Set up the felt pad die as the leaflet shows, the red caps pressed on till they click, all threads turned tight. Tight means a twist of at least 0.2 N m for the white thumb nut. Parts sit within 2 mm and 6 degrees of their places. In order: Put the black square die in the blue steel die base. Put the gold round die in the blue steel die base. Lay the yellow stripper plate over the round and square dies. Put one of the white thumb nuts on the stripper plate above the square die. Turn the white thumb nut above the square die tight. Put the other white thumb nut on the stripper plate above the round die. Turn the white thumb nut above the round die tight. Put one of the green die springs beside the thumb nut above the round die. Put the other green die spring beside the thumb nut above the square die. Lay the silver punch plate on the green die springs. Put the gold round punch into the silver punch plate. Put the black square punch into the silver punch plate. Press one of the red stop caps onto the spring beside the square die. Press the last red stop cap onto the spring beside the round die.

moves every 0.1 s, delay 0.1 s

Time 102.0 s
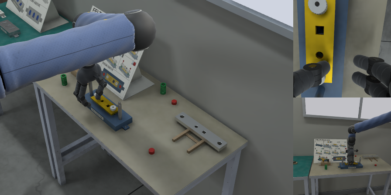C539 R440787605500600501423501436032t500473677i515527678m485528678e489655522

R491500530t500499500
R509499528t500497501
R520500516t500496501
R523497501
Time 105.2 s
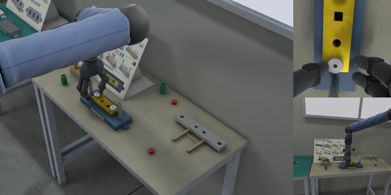C539 R446787611500600500424500436040t500465678i515527678m485528678e489654522

R484499473t500509499
R472499486t500510498
R467499504t500508498e489503517
R477499523t500501500e483503527
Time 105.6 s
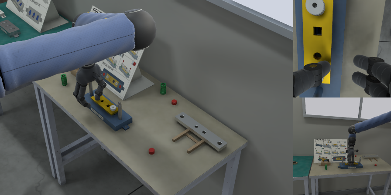C539 R439787604500600501423501436032t500473676i515527678m485528678e489654522

R493499535t500498501
R511498532
R522499519t500498500
R522498501
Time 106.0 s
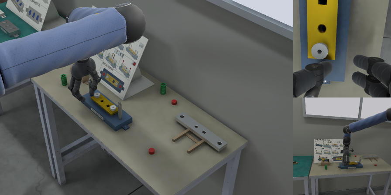C539 R439787616500600499423500436033t500472677i515527678m485528678e484655529

R516498486e510498487
R510498478e512498483
R506498474e513500482
R496500470t500506499e511500483
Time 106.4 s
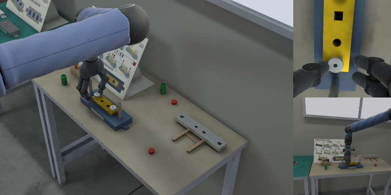C539 R446786612500600500424500435040t500464678i515527678m485528678e489653523

R484500473t500509498e507503489
R471499487t500511498e498504502
R467499504e489505518
R478499524t500501500
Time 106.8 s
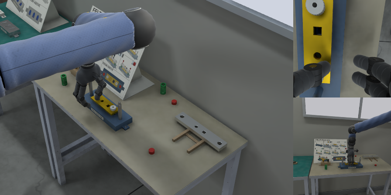C539 R439787604500600501423501436032t500473676i515527678m485528678e489654523

R493499535t500498501
R511499531
R521498519t500498500
R522498501
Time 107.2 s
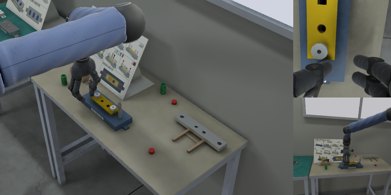C539 R439787616500600499423500436033t500472677i515527678m485528678e484655529

R516498486
R511498477
R506499474
R496500471t500506499
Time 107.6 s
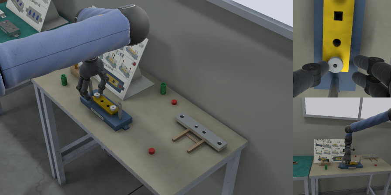C539 R446786612500600500424500435041t500464678i515527678m485528678e489654522

R484499473t500509499
R471499486t500511498e497500505
R467498505
R477499524t500500499
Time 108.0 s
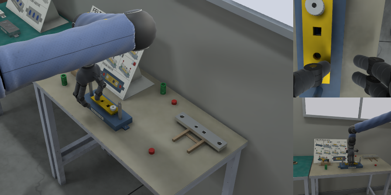C539 R439787604500600501423501436032t500473676i515527678m485528678e489654523

R493500534t500498500
R512499531t500497501
R521498521
R516498509
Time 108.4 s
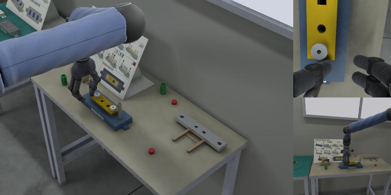C539 R439787616500600499423500436033t500472676i515527678m485528678e484655529

R505498502
hold
hold
hold
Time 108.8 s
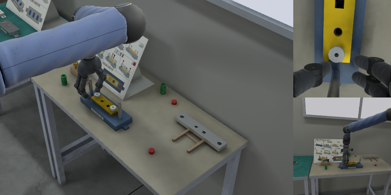C539 R442787618500600500423500436034t500471677i515527678m485528678e484655530

hold
R499499500
R499499500
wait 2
R504499491
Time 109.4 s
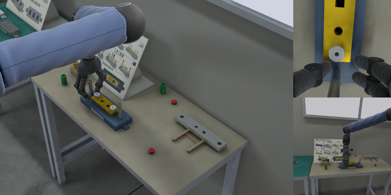C539 R442787618500600500423500436034t500471677i515527678m485528678e484655530

R510499485500499500500
R515499490500492500500e507497492
R514499500500485500500e501495500
R508498505500481500500t500502499e498496504
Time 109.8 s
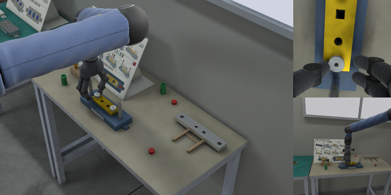C539 R447787614500600500429500430035t500470677i515527678m485528678e487653526

R502499503500481500500e497494505
R498499500500481500500
R498498499500481500500
R499498499500480500500
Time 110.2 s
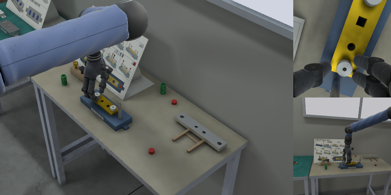C539 R448788616500600500451500413033t500471676i515527678m485528678e486650527

R499498500500482500500
R499498500500488500500
hold
hold
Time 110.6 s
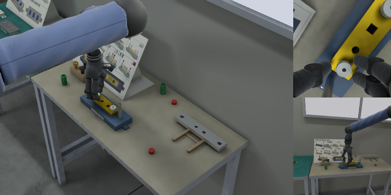C539 R448787616500600500470500404033t500471676i515527678m485528678e485649528

R498499499
hold
hold
R498498500500507500500
R498498500501513499500
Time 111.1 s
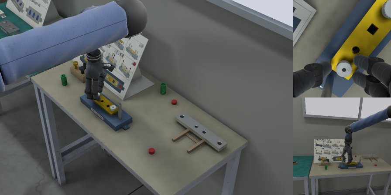C539 R448787616500600500467500406033t500471676i515527678m485528678e485649528

R499499499501516499500
R499499499500515500500
R499498500500516500500
R499498500500516500500
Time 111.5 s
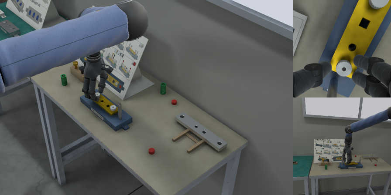C539 R448787616500600501446501416033t500471676i515527678m485528678e486652527

R499499499500515500500
R499499499500515500500
R499498499500516499500
R498498498500515499500
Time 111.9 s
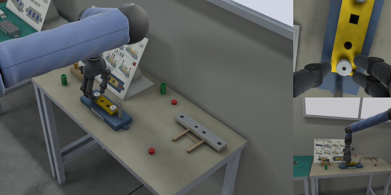C539 R448787615500600500429501430033t500471676i515527678m485528678e487654526

R493498495500509500500e500501501
R488498491
R493497485
R500497479t500501500
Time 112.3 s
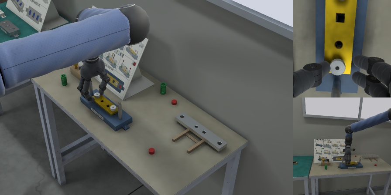C539 R446787613500600501423501436039t500466677i515527678m485528678e488654524

R496499475t500506499
R485499477t500508499
R472499488t500511498
R467499503t500511498
